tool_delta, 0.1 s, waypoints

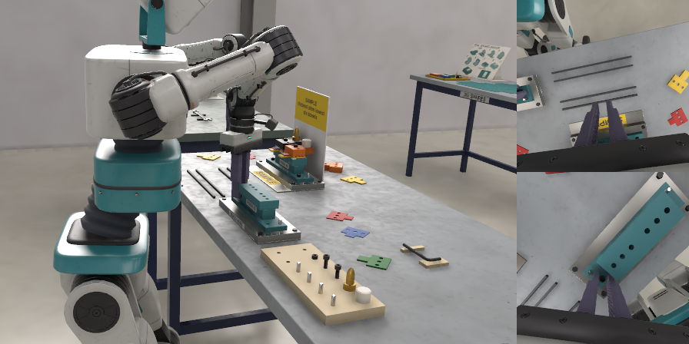R -26 497 1520, 0 100 0, -56 0 -83, 18. L -62 394 1780, 0 100 0, -32 0 95, 17. Base. Camera 546, 1 28 96, 100 -5 0

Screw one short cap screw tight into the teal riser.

R500499501500500468500 L500500500500500501500 B500500500
